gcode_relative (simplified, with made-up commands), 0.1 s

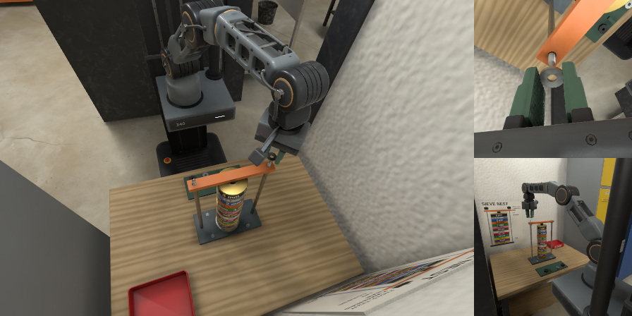R 600 124 391, 0 -1 -100, -69 -72 1, 21. Base. Camera 852 -89 807, -52 25 -82, 33 94 8

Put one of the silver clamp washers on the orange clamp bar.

G91 G1 X-0.1 Y-0.1 Z-2.4 A0.2 B-0.2 C0.0 S0.0
